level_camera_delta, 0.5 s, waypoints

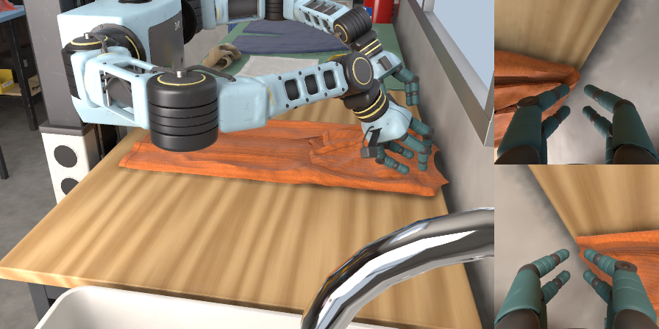R 306 415 797, 65 75 9, -64 49 59, 19, tips 19 -18 131, 19 18 131, -19 18 131, -19 -18 131. L 365 412 1065, 56 75 -34, 83 -48 29, 19, tips 18 18 131, 19 -18 132, -19 -17 132, -19 17 131. Base. Camera 1335, 0 47 88, 100 1 0

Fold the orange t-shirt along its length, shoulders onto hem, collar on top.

R542517497548516513506t500497500i500503500m500503500r500497500 L541517482462485530506t500503500i500497500m500497500r500503500 B500500500
